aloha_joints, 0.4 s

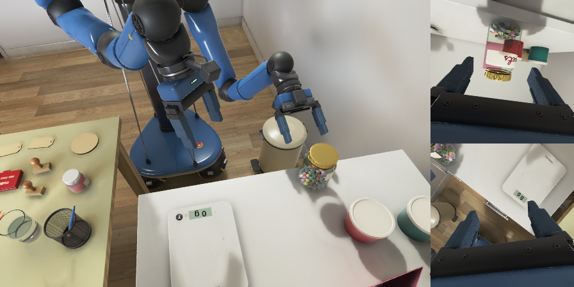R joints -33 86 44 0 -108 164, 682 171 252, 32 20 -93, 73 -67 11, 84. L joints 32 24 119 26 -79 -16, 626 449 99, 92 8 -39, -8 100 0, 94. Torso joints 447. Camera 1032 163 649, -61 5 -79, 16 99 -6
[0.563, 0.424, 2.070, 0.447, -1.387, -0.286, 1.00, -0.572, 1.504, 0.767, -0.002, -1.885, 2.861, 0.89, 0.447]

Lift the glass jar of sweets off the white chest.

[0.549, 0.408, 2.015, 0.450, -1.286, -0.313, 1.00, -0.571, 1.502, 0.766, -0.002, -1.882, 2.861, 0.89, 0.447]
